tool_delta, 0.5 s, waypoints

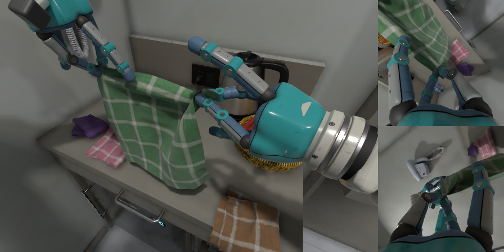R 26 132 205, -76 6 64, -60 28 -75, 0, tips 0 -4 124, 76 0 122, 0 4 127, -75 0 122. L -158 131 291, 17 98 11, -44 17 -88, 0, tips 0 -2 123, 76 0 122, 0 -10 126, -83 0 119. Base. Head 13 41. Camera 533, 0 66 75, 100 0 0

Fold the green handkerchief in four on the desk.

R500500500t500521486i500500500m500466477r500500500 L500500500t500486490i500500500m500527482r498500499 B500500500 E501500
